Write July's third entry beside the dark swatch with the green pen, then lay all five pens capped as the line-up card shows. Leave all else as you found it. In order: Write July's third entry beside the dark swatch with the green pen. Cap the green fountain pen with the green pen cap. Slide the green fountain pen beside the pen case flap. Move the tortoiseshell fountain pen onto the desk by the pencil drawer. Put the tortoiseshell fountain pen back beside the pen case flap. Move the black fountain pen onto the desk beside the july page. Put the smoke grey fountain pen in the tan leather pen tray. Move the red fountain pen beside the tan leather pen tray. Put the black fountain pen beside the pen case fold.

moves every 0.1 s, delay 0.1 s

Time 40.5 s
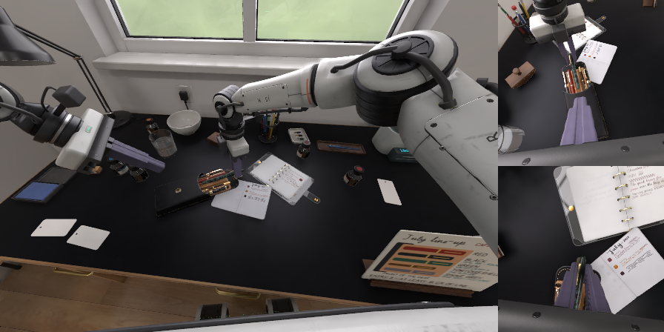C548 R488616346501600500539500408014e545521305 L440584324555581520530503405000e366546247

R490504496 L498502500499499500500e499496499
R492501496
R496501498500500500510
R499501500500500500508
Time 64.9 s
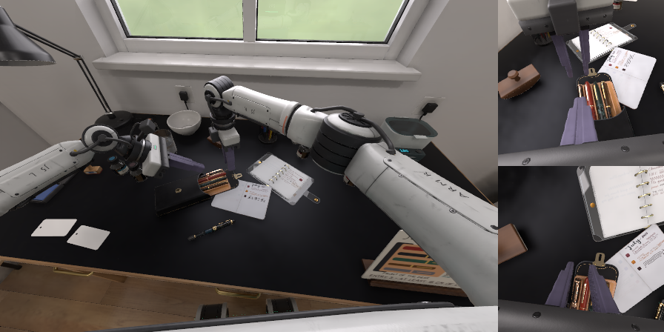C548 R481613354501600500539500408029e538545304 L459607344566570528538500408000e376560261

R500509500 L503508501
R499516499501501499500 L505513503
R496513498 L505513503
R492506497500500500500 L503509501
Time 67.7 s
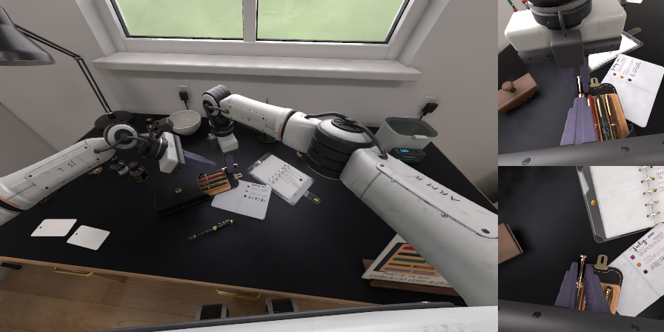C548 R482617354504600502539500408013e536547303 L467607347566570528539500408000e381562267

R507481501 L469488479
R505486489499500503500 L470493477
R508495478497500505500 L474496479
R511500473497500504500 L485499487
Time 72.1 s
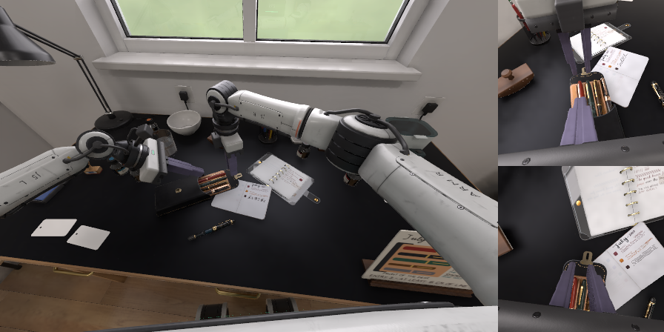C548 R484613349501600499538499408022e546547306 L460607340566570527538500408000e374560258

hold
R500500500
hold
R500502500 L500501500
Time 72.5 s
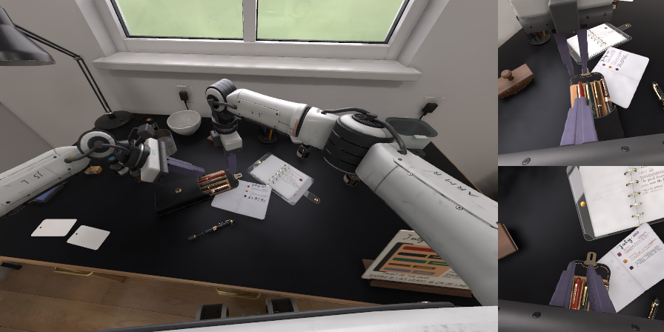C548 R483613349501600500539500408022e544546306 L460607340566570527538500408000e374560258

R499509500 L503507501
R498515499 L505513501500499500500
R495513498 L504513501
R493506497 L502510501
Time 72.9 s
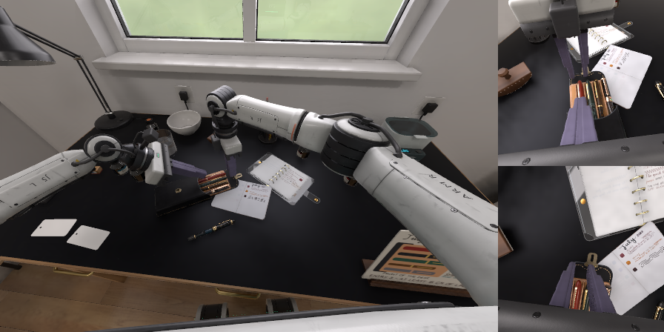C548 R483618349501600500539500408022e543548305 L462611340566570528539500408000e375562259

R494503498 L501507501
R497503499 L501505501
L506503502
L511501504
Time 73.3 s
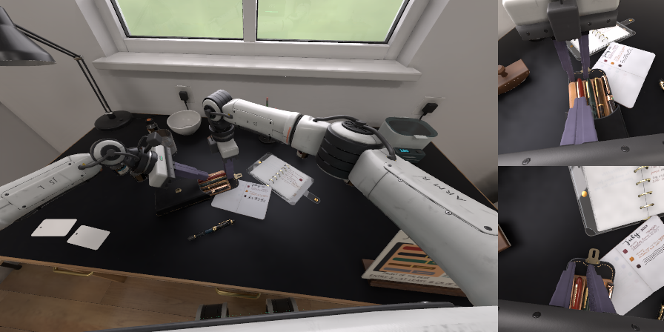C548 R480619348501600500539500408022e541549305 L462613341566570528539500408000e376563259

L515501506
L516501507
L517501506
L516501506
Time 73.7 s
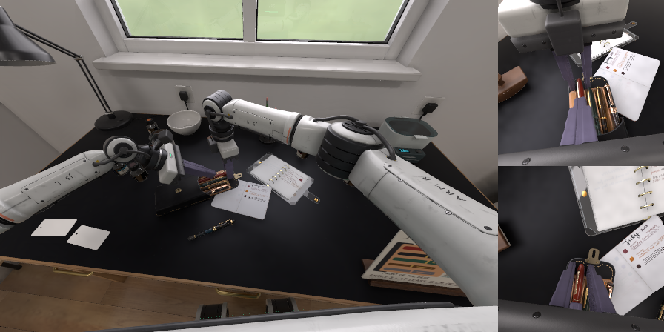C548 R480619348501600500539500408022e541549305 L469613343566570528539500408000e379564263

L515501506
L513501506
L508501504e504498506
hold
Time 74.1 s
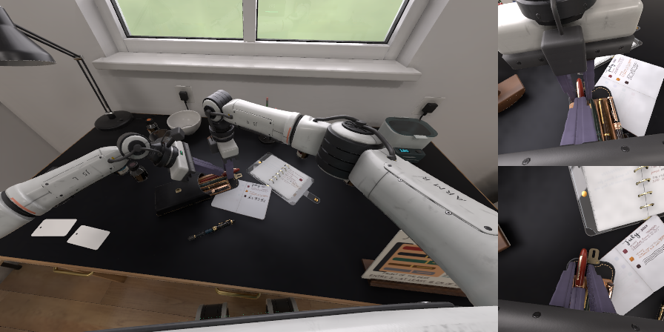C548 R480619348501600500539500408022e541549305 L475613346566570528539500408000e383566268

hold
R499500500500499500478
hold
R500500500
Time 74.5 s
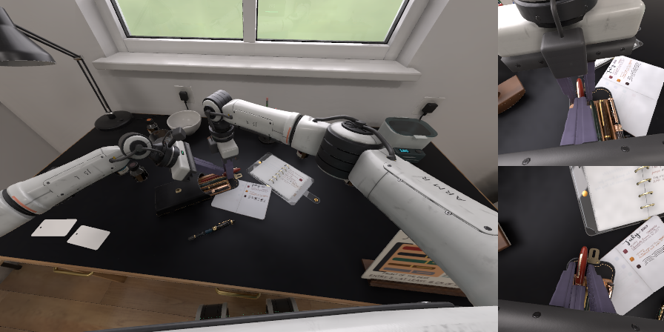C548 R480619348501600501539500408019e541549305 L475613346566570528539500408000e383565269

hold
hold
hold
L494494498
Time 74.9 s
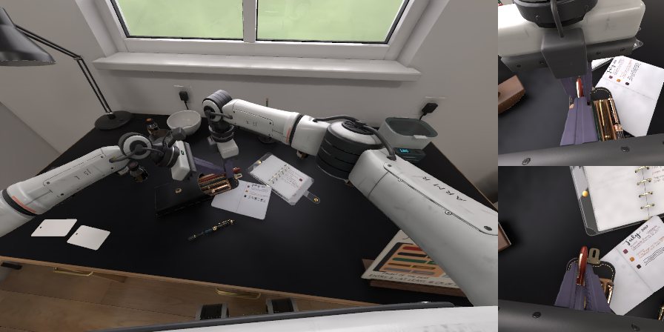C548 R480619348501600501539500408014e541549305 L475613346566570528539500408000e383565269

R501499501 L488485495
R503498501 L478476490499501502500
R505496502 L470472484498502504540
R507489503 L464470479498503505540
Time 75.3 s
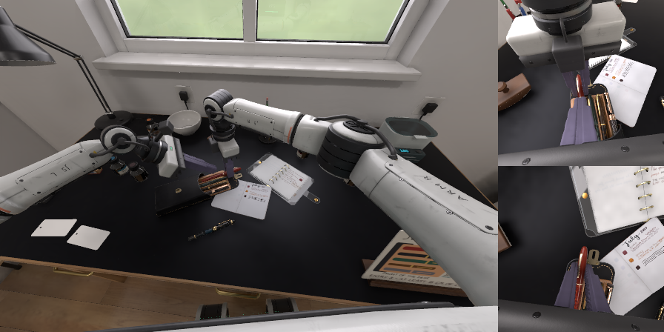C548 R481619349501600501539500408014e542549305 L468606342564572527538500408000e380561266

R508482505500500499500 L461470476497503506540
R504483512501500497500 L459470475497503506540
R499490517502500495500 L459472474498504506540
R497504511502500495500 L461474474498503506540
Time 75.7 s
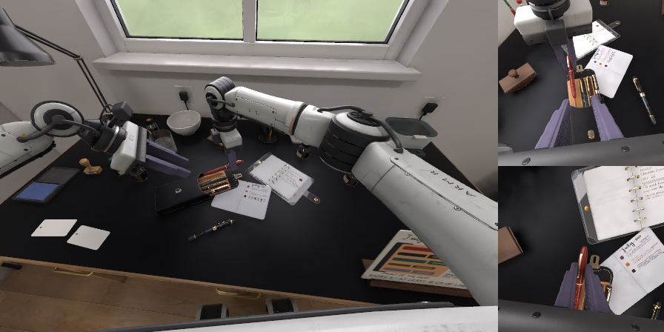C548 R483612353504600501539500408014e541545305 L450593332559578522535500406050e371552256

R497516503502500498500 L467477477497503505540
R494515498501500501500 L481487486498502503540
R490509496499500503500 L494496496499501501527
R490506496498500504500
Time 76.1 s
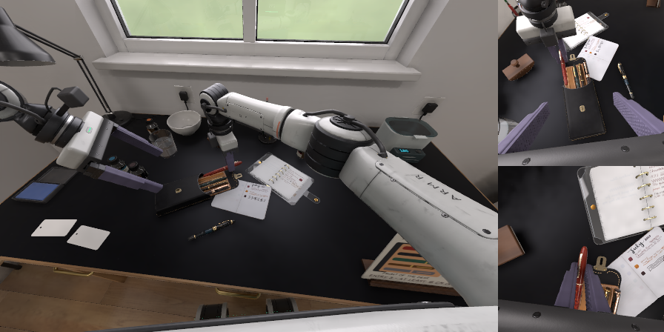C548 R481617354506600503539500408014e535546303 L439585324554582519532500405128e366545248

R494506498499500504510
R498504499499500503508 L500500500
hold
hold
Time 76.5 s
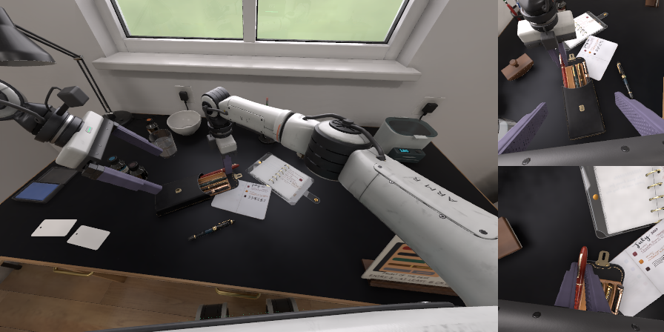C548 R479619353501600501539500408014e535548303 L439585324555582518531500405128e366545248

hold
hold
R503499502
R517493508
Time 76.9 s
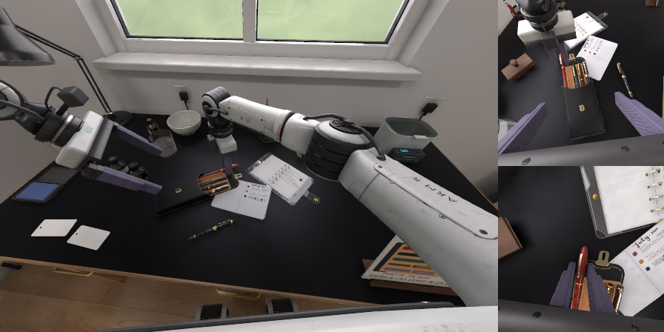C548 R479619353501600500539500408022e535548303 L439585324555582518531500405128e366545248

R531487513
R535490515
R531497511
R519503500
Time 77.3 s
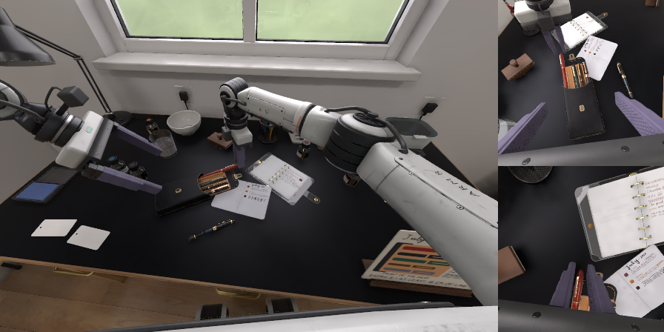C548 R492615358501600501539500408022e544546306 L439585324555582518531500405128e366545248

R507508489
R493507486
R482504489
R477502490
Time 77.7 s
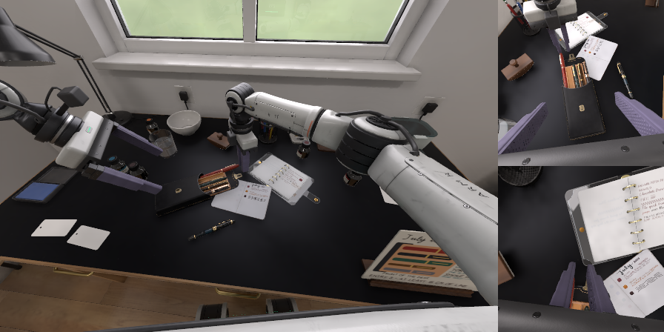C548 R493617354501600501539500408022e551548307 L439585324555582518531500405128e366545248

R478501490
R478500491
R478500491
R484500494
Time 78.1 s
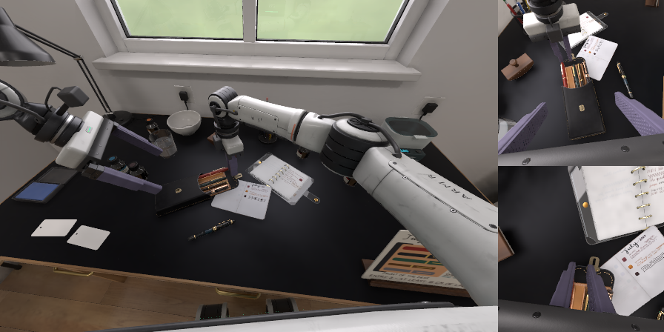C548 R483618350501600500539500408022e543548305 L439585324554582518531500405128e366545248

R492500497
hold
R499500499
hold
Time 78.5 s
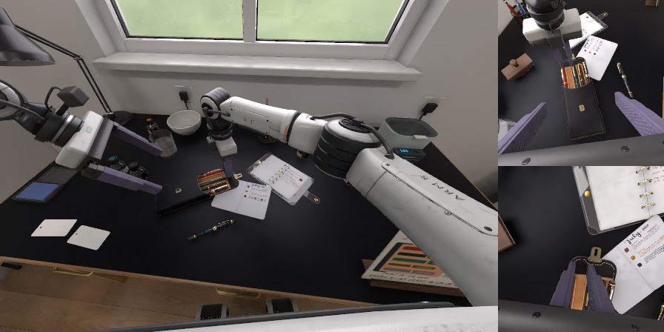C548 R479618349501600500539500408022e539548304 L439585324555582518531500405128e366545248

R500500500
hold
R501499501
R503494502
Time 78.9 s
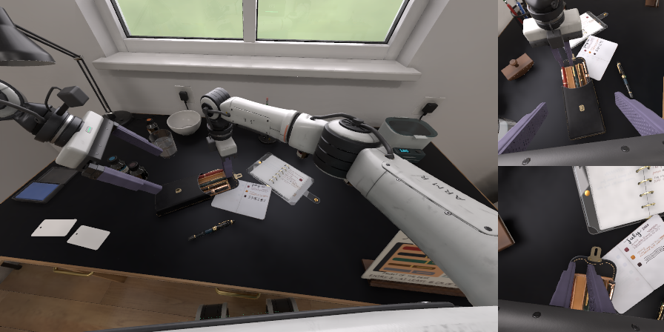C548 R479618349501600500539500408022e540548304 L439585324555582518531500405128e366545248

R506489500500500500504
R506486489
R505486476
R503489463
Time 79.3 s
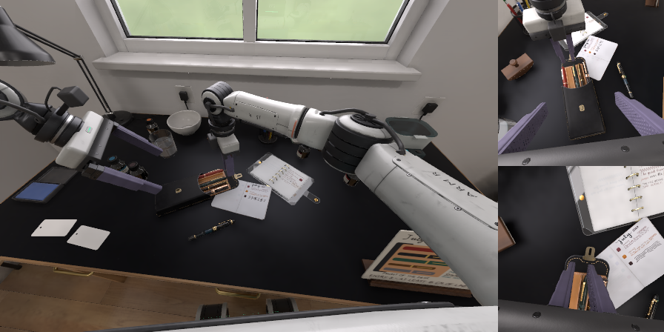C548 R481613346501600501539500408026e544546306 L439585324555582518531500405128e366545248

R502493453
R501497447499501500500e519510500
R501499445e514512499
R501500446
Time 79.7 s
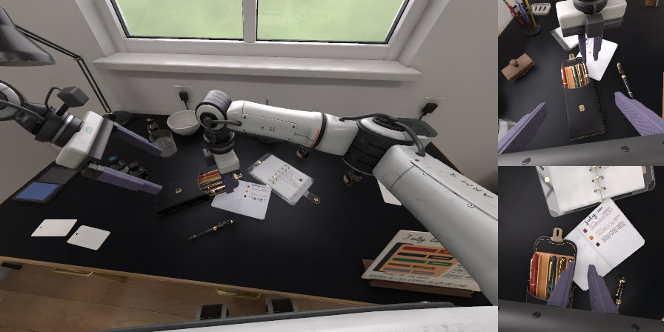C548 R482610325500600502539501408026e554549307 L439585324555582518531500405128e366545248

R500503449
R500507457
R500510466
R499507481
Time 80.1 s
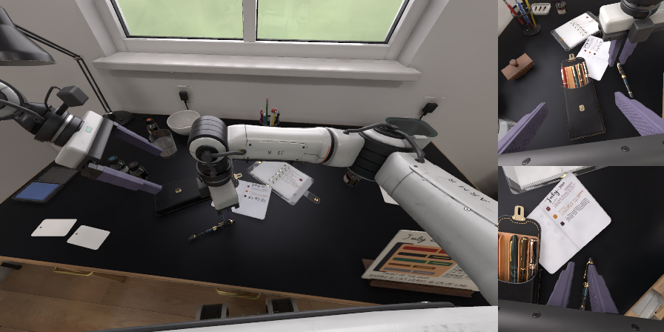C548 R482612304500600501539501408026e557552306 L439585324555582518531500405128e366545248

hold
hold
hold
R500507500
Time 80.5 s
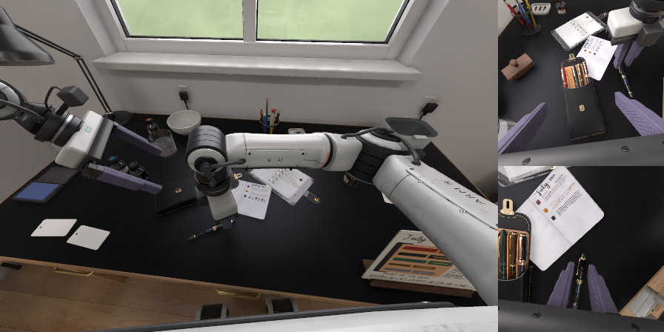C548 R482613301501600501539500408026e556554306 L439585324555582518531500405128e366545248

R500513500
R500514500
R501513500
R501510500500500501500
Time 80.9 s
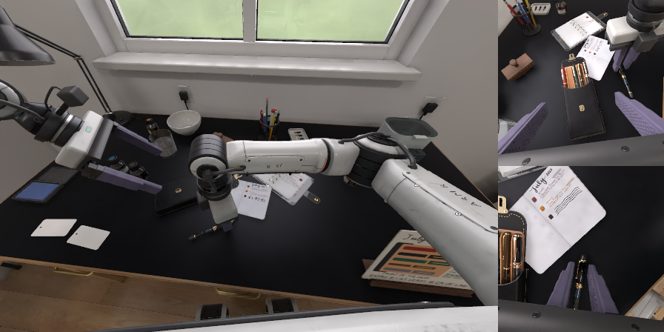C548 R482618301501600500539500408026e556556305 L439585324555582518531500405128e366545248

R500506500
hold
R500501500
R500500500500500500474
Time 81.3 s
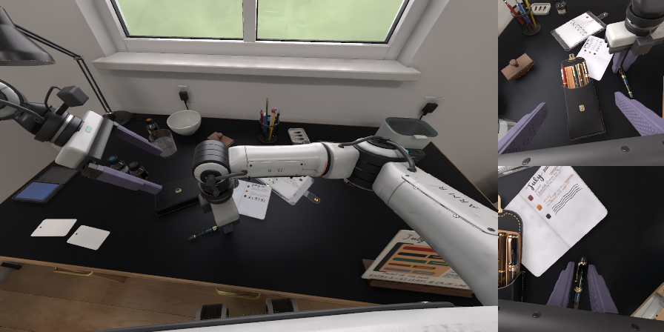C548 R482620301500600500539500408026e557558305 L439585324555582518531500405128e366545248

R500500500
hold
hold
hold
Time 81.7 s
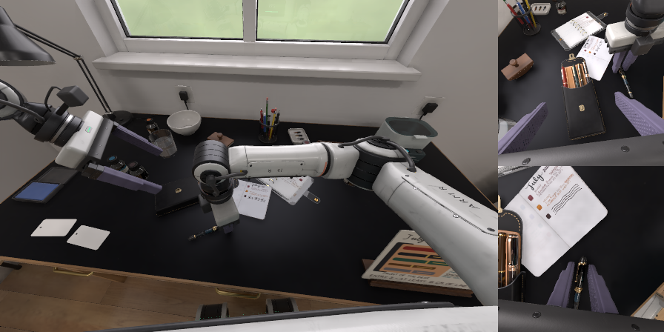C548 R482620301500600500539500408020e557558305 L439585324555582518531500405128e366545248

hold
hold
hold
R500483508
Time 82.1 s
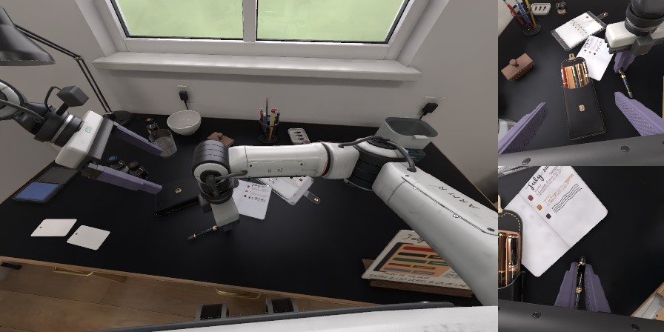C548 R482620301500600500539500408014e557558305 L439585324555582518531500405128e366545248

R500468518
R501468532
R502476545500500499500
R502485554
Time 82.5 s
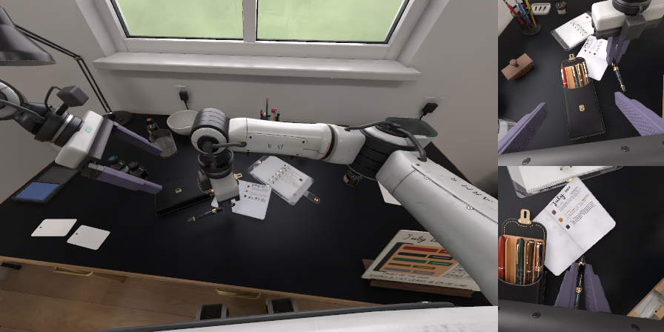C548 R483609312500600500539500408014e557552306 L439585324555582518531500405128e366545248

R501492557
R501499557
R501506555
R501515547502499500500
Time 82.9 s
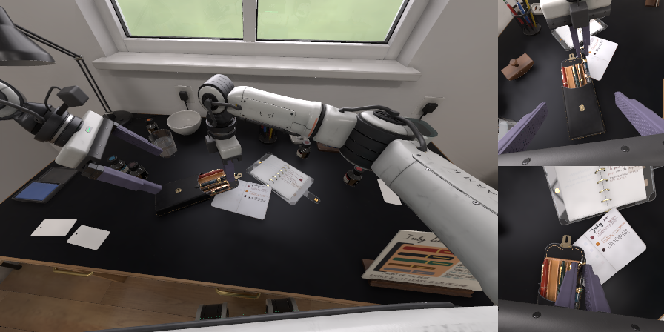C548 R483606337501600499539498408014e552546307 L439585324554582518531500405128e366545248

R501521537
R500523520
R498522506
R495515499
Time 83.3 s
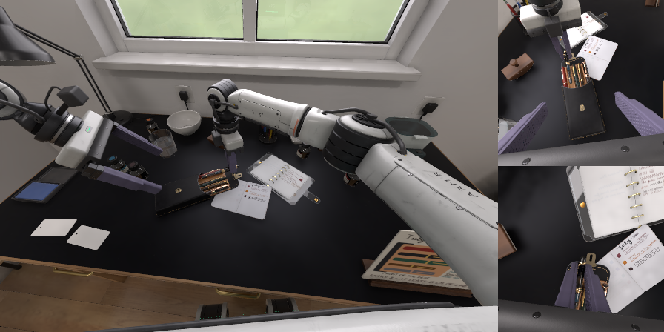C548 R484615350501600500539499408014e544547306 L439585324554582518531500405128e366545248

R493507497
R494503497
R496502498500500500510
R498501499500500500509
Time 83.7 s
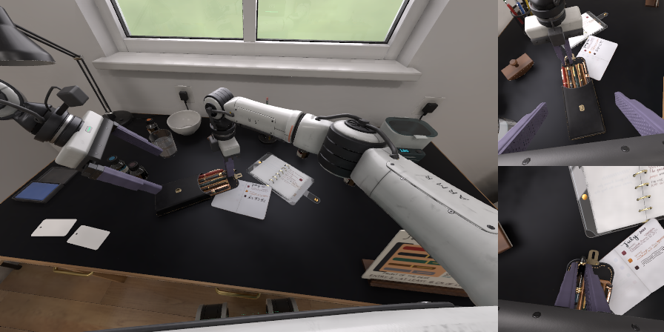C548 R481618349501600500539500408014e542549305 L439585324555582518531500405128e366545248

hold
hold
hold
hold
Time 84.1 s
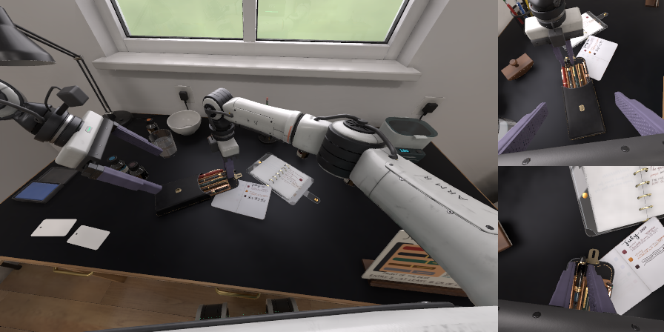C548 R481618348501600500540500408023e542549305 L439585324555582518531500405128e366545248

R502499501
R513495505
R524490510
R526492511
